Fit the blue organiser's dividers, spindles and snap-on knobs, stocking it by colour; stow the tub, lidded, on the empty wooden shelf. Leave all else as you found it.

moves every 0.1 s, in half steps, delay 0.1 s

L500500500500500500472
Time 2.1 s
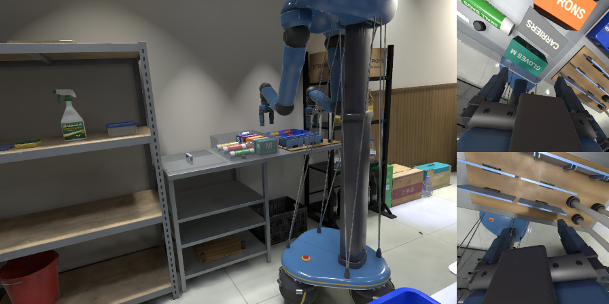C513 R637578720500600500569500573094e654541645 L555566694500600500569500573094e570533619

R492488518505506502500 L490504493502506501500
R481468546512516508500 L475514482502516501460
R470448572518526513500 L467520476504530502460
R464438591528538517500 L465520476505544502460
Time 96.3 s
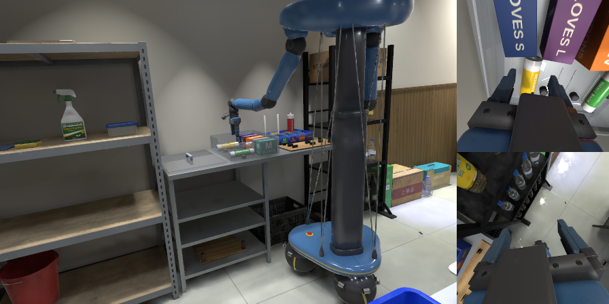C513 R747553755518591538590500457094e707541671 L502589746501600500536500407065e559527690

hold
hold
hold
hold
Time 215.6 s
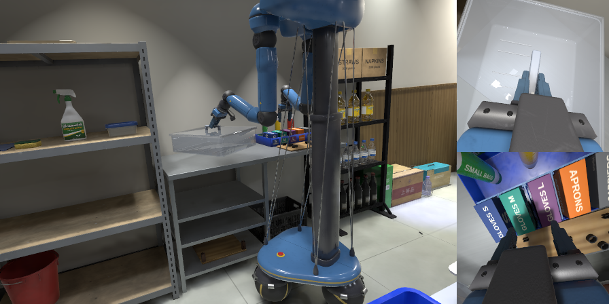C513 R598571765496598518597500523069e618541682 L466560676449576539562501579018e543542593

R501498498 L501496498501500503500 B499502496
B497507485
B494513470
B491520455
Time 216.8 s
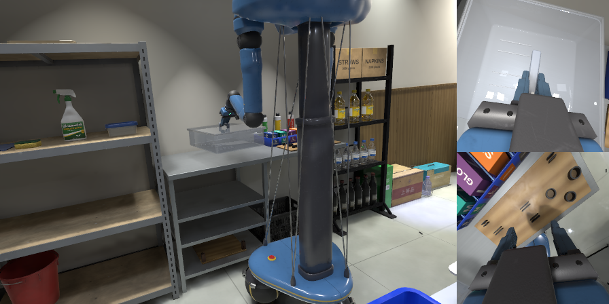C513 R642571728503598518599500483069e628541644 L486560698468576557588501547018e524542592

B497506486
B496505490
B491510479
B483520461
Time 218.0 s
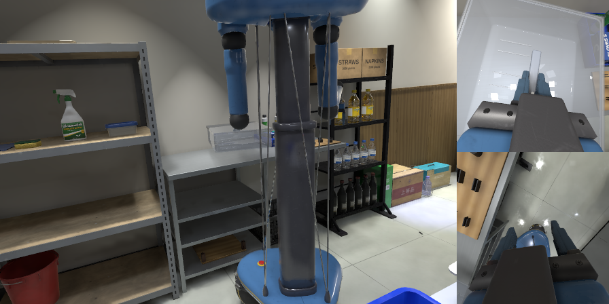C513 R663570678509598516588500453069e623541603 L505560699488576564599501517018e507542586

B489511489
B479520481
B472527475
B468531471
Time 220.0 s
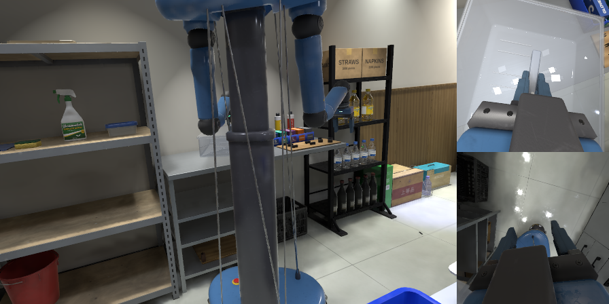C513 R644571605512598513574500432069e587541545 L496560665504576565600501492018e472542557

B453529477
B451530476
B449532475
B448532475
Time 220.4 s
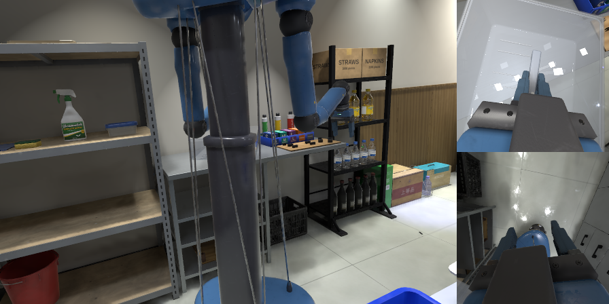C513 R630571574513598512568500426069e567541517 L488560647510576564599501484018e452542539

B449532475
B450531475
B452530476
B454528477
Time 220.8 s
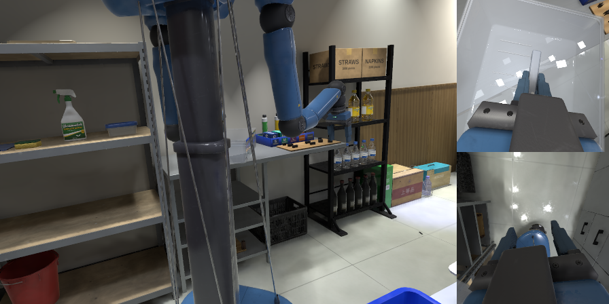C513 R617571550514598511563500422069e552541500 L480560632514576564597501477018e439542529

B457526479
B461524481
B465521483
B470518485
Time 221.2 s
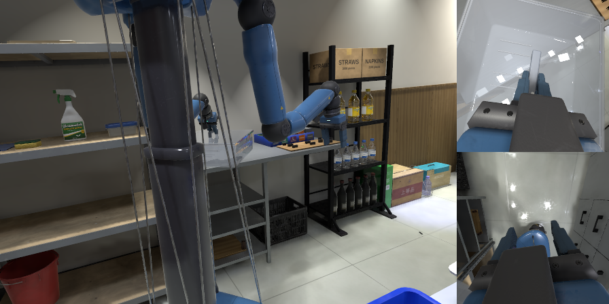C513 R603571529515598510557500418069e534541482 L471560619518576563596501471018e424542518

B475515488
B481512491
B487508493
B493504496
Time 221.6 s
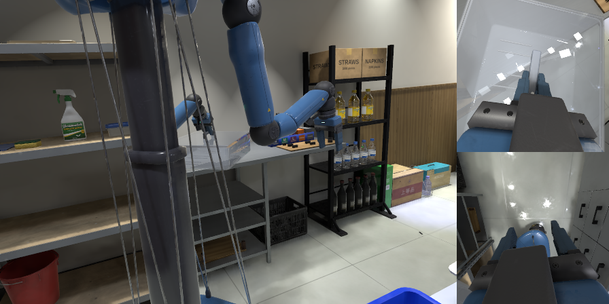C513 R594571517515598510555500416069e523541472 L466560612520576562595501468018e414542512

B496501498
B493501497
B484503493
R498498495 B474506489
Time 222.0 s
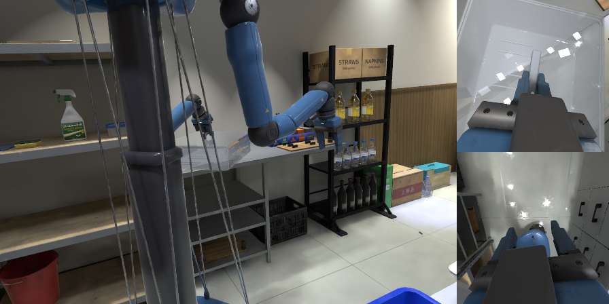C513 R593571514515598509554500416069e521541469 L466561610521576562594501467018e412542511

B465509486
B457511482
B451512479
B446513477
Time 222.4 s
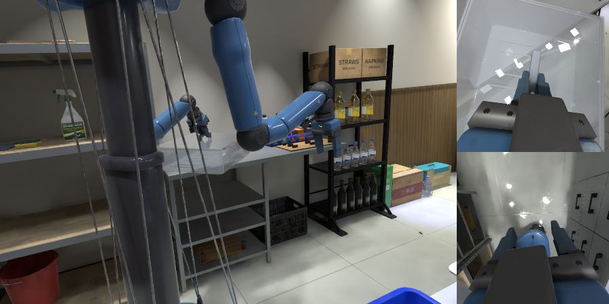C513 R584571494516598509550500413069e511541455 L461560596524576561593501462018e404542501

B442514475
B438515473
B436515471
B435516471
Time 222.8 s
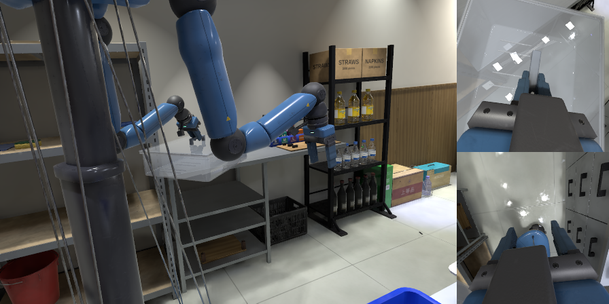C513 R568571464516598507542500409069e492541431 L454560575528576558589501455018e389542485

B434517471
B435516472
B437515473
B441514474
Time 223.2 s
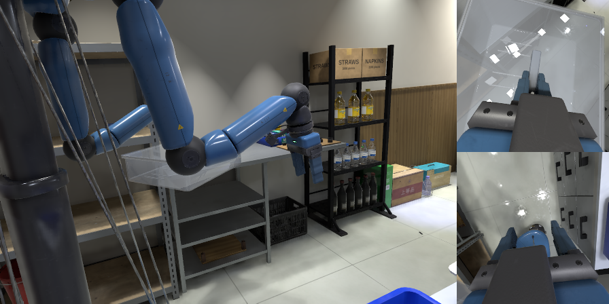C513 R546571431517598506534500406069e469541405 L442560552534576556585501447018e371542468

B446513476
B452512479
B458510482
B466508485
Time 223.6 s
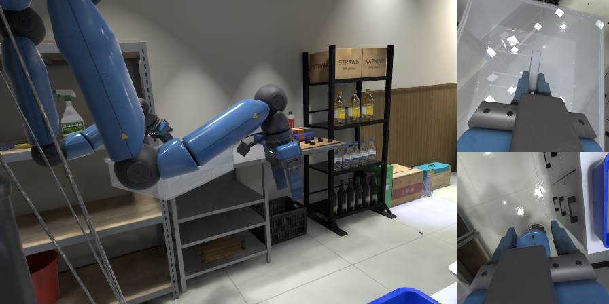C513 R527571406518598505528500404069e447541385 L432560534537576553581501441018e354542456

B474506488
B482504492
B491502496
hold
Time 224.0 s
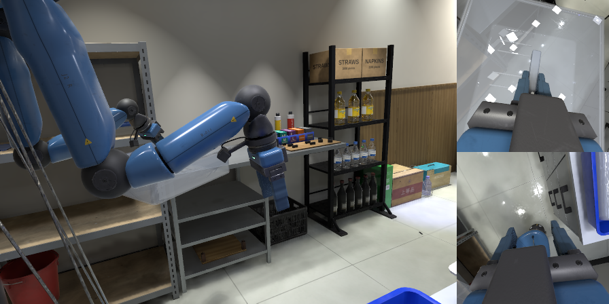C513 R518571396518598504524500403069e436541376 L427560527539576552579501439018e346542450

hold
hold
hold
hold
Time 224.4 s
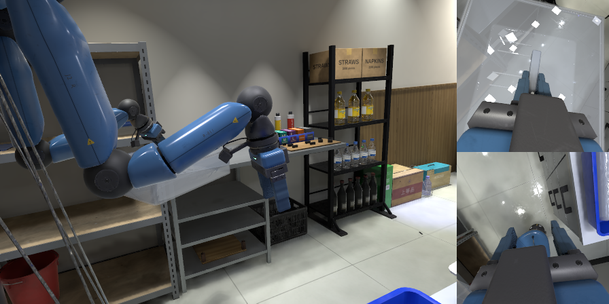C513 R519571396517598504524500403069e435541375 L428560528539576552579501439018e346542450

B500500500
hold
hold
hold
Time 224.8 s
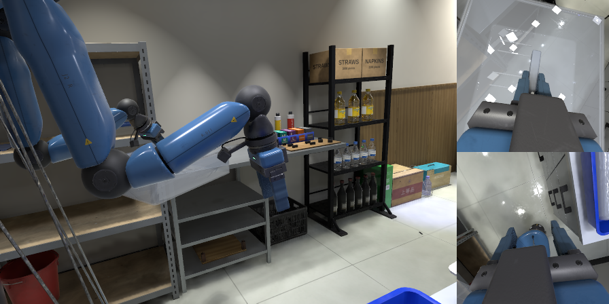C513 R518571396518598504524500403069e435541375 L428560527539576552579501439018e346542449

hold
hold
hold
hold
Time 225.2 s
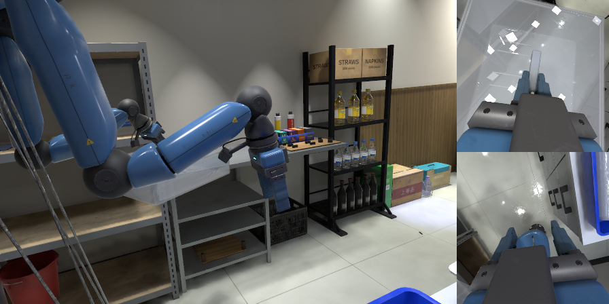C513 R519571396517598504524500403069e435541375 L428560527539576552579501439018e346542450

R500504500 L499500497
R500512500e500512500 L501508498e500512500
R499520497e500522500 L498516499e502524501
R499526497e500530500 L498520499e502530501
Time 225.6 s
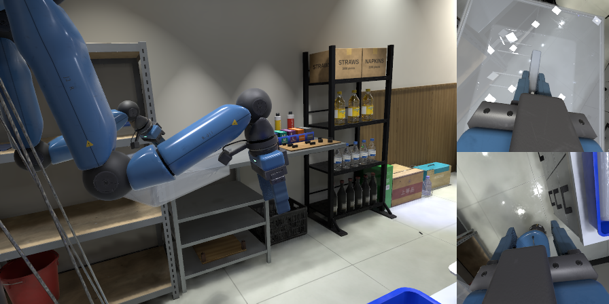C513 R519574396517598504524500403069e435543375 L428563527539576552579501439018e346544449

R500532500e500534500 L498526499e500534500
R498538499e500538500 L499536497e500538500
R498544499e498540499 L499544497e498540499
R501550498e496540498 L499546497e498540499
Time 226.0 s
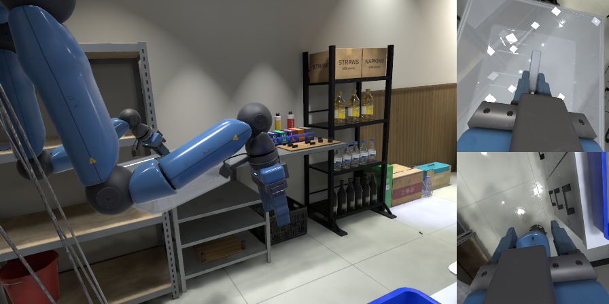C513 R519582396518598504524500403069e435551375 L428572527539576552579501439018e345553449

R501544498e498540499 L499538497e500540500
R498540499e500540500 L499536497e500540500
R498538499e500540500 L498534499e502540501
R498540499e500540500 L498536499e500540500
